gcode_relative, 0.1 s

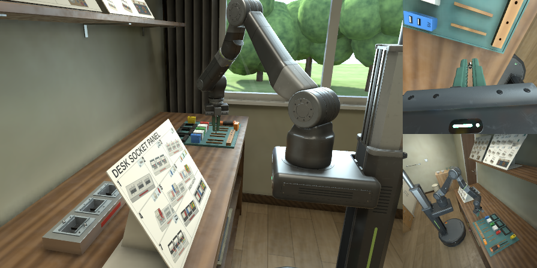R 435 -401 103, 0 0 -100, -94 -35 0, 8. Base. Camera 213 969 541, 20 -93 -32, -98 -21 0

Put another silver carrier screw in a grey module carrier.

G91 G1 X13.4 Y27.3 Z-0.1 A-0.2 B0.1 C3.1 S6.0
